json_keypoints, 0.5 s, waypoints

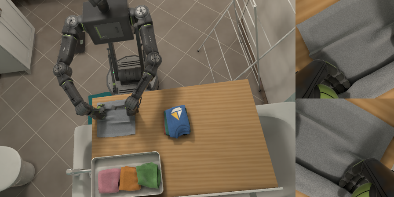R 543 -99 885, -72 24 -65, 67 -1 -74, 23, tips 15 28 124, 21 66 126, 4 66 125, -12 66 122, -28 68 109. L 541 60 886, -73 -21 -65, -66 1 75, 23, tips 15 -28 125, 21 -66 125, 3 -65 125, -12 -66 122, -28 -68 109. Base. Camera 1077 297 2248, -38 -7 -92, 8 99 -11
{"right": {"points": [629.7, -128.6, 963.3, 529.0, -99.1, 901.3, 557.5, -99.5, 869.5], "thumb": [15.0, 28.0, 124.0], "index": [21.2, 65.5, 125.8], "middle": [3.9, 66.0, 125.3], "ring": [-12.5, 65.7, 121.7], "little": [-27.8, 67.7, 109.2]}, "left": {"points": [629.5, 85.5, 963.9, 527.3, 60.7, 902.3, 555.6, 60.1, 870.4], "thumb": [15.2, -27.9, 124.5], "index": [20.9, -65.7, 125.2], "middle": [3.4, -65.4, 125.4], "ring": [-12.4, -65.6, 121.7], "little": [-27.8, -67.8, 109.3]}, "base": [0.0, 0.0, 0.000]}

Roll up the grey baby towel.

{"right": {"points": [639.5, -128.2, 977.3, 547.4, -98.9, 903.1, 579.5, -99.4, 875.2], "thumb": [15.0, 28.2, 124.0], "index": [21.2, 65.5, 125.3], "middle": [3.8, 65.8, 125.6], "ring": [-12.5, 65.7, 121.5], "little": [-28.0, 68.3, 109.3]}, "left": {"points": [639.0, 86.0, 978.2, 545.3, 60.9, 904.3, 577.7, 60.2, 875.9], "thumb": [14.7, -27.6, 123.7], "index": [20.8, -65.4, 126.0], "middle": [4.4, -65.4, 125.4], "ring": [-12.6, -65.5, 121.9], "little": [-27.8, -67.8, 109.5]}, "base": [0.1, 0.1, 0.000]}
